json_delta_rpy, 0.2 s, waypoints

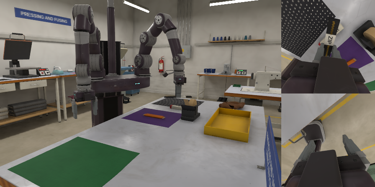R 251 -329 904, 0 0 -100, 0 -100 0, 94. L 360 236 954, 0 0 -100, 79 -61 0, 28. Base. Camera 1190 -677 1195, -79 59 -19, 60 80 0

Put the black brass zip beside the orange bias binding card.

{"right": {"rotation": {"roll": 0.0, "pitch": -0.1, "yaw": 0.0}}, "left": {"position": {"x": 4.7, "y": -43.0, "z": -1.8}, "rotation": {"roll": -0.4, "pitch": 0.4, "yaw": -7.5}, "grip": 0.27}, "base": {"forward": 0.0, "left": -0.2, "turn_left": 0.0}}
